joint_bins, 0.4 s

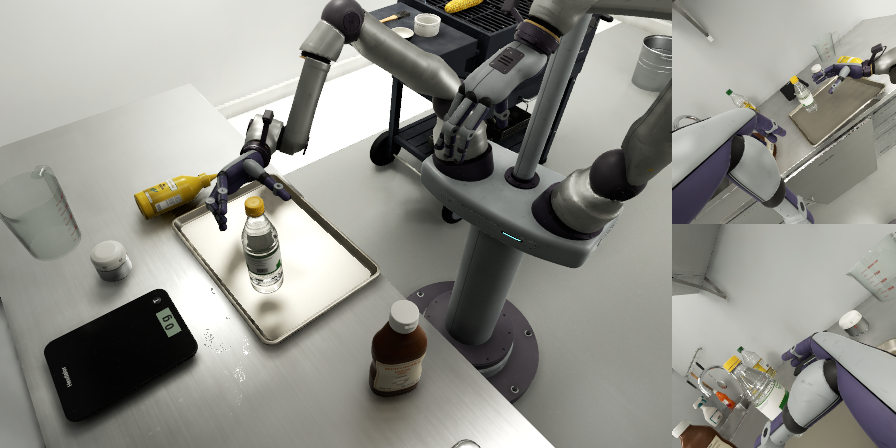R joints 19 37 108 -66 -60 100, 651 -241 120, 29 96 -6, 96 -28 10, 106, tips 16 -13 135, 28 114 137, 6 116 138, -18 116 134. L joints -54 7 98 -38 65 47, 390 42 288, 0 0 -100, -97 23 0, 106, tips 17 12 136, 28 -115 137, 6 -116 138, -18 -116 134. Camera 1025 349 768, -49 -49 -72, -70 72 -1

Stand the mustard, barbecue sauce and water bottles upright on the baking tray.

140 130 95 73 127 127 255 128 128 128 128 128 128 128 128 128 128 128 128 128 128 128 128 128 128 255 128 128 128 128 128 128 128 128 128 128 128 128
